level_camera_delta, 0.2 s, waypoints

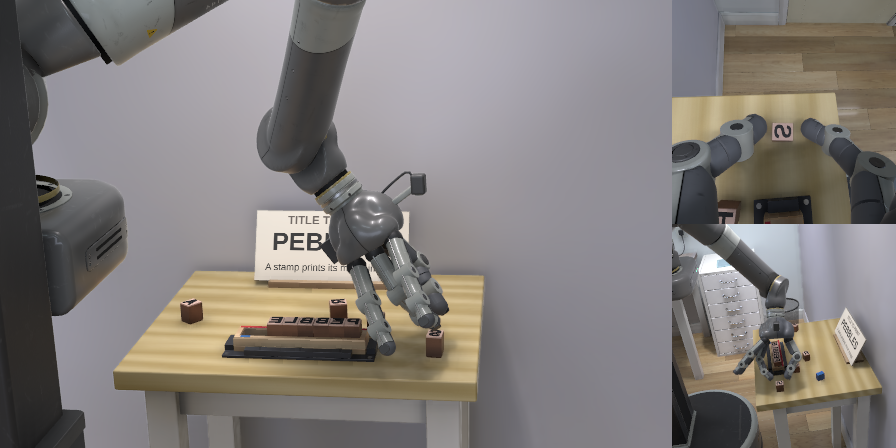R 104 522 1361, 60 78 -18, -24 -4 -97, 33, tips 0 -29 176, 30 126 155, 0 27 178, -30 126 155. Camera 587, -1 29 96, 100 3 0

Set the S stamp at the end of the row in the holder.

R500509500t500500500i500500500m500500500r500500500
